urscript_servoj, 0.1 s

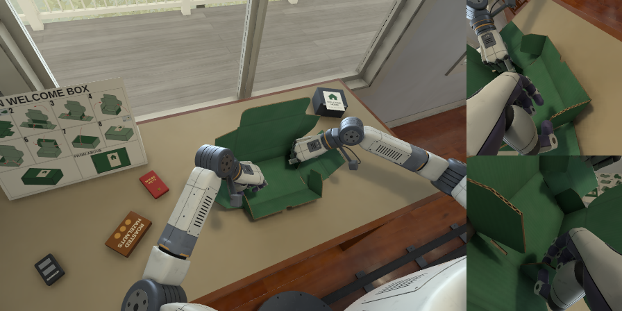R joints 46 41 -56 97 74 -56 -55, 568 -119 37, 36 -1 -93, 2 100 0, 0, tips 18 37 106, 20 51 108, 6 46 61, -10 43 56, -22 42 51. L joints 43 39 -42 104 84 -83 -45, 480 124 92, 0 0 -100, 3 100 0, 14, tips 17 -26 106, 17 -68 108, 6 -43 74, -10 -41 66, -21 -40 59. Torso joints 660. Base. Camera 179 353 775, 52 -28 -80, -37 -92 9
servoj([0.8072, 0.7094, -0.9704, 1.6846, 1.2905, -0.9805, -0.9641]) # right
rq_move(255) # right
set_thumb([0.018, 0.037, 0.106]) # right
set_index([0.020, 0.051, 0.108]) # right
set_middle([0.006, 0.046, 0.061]) # right
set_ring([-0.010, 0.043, 0.056]) # right
set_little([-0.022, 0.042, 0.051]) # right
servoj([0.7556, 0.6815, -0.7416, 1.8108, 1.4716, -1.4447, -0.7784]) # left
rq_move(218) # left
set_thumb([0.017, -0.026, 0.106]) # left
set_index([0.017, -0.068, 0.108]) # left
set_middle([0.006, -0.043, 0.074]) # left
set_ring([-0.010, -0.041, 0.066]) # left
set_little([-0.021, -0.040, 0.059]) # left
set_torso([0.660])
set_base([0.000, 0.000, 0.0000])

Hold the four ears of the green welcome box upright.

servoj([0.8038, 0.6995, -0.9753, 1.6557, 1.2976, -0.9776, -0.9837]) # right
set_thumb([0.019, 0.048, 0.101]) # right
set_index([0.021, 0.040, 0.101]) # right
set_middle([0.006, 0.045, 0.062]) # right
set_ring([-0.011, 0.043, 0.055]) # right
servoj([0.7587, 0.6770, -0.7435, 1.8002, 1.4715, -1.4459, -0.7830]) # left
rq_move(217) # left
set_thumb([0.017, -0.027, 0.106]) # left
set_index([0.017, -0.067, 0.108]) # left
set_ring([-0.010, -0.041, 0.065]) # left
set_base([0.000, 0.000, 0.0002])
